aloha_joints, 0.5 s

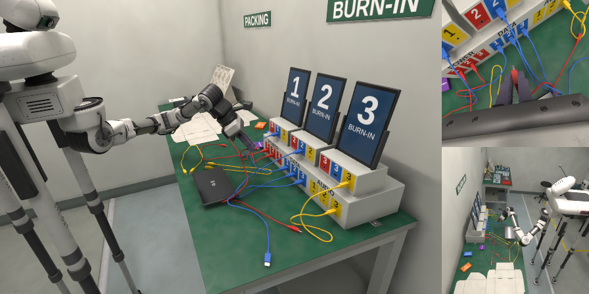R joints -52 74 69 125 -64 -92 -43, 739 -84 161, 51 -20 -84, -36 -93 0, 11. Torso joints 599. Base. Camera 457 -784 546, 22 87 -45, 95 -29 -10
[-0.903, 1.288, 1.210, 2.185, -1.113, -1.611, -0.745, 0.10, 0.599, 0.000, 0.000, 0.000]

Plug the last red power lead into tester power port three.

[-0.933, 1.200, 1.373, 2.043, -0.822, -1.564, -0.925, 0.00, 0.599, 0.000, 0.000, 0.000]
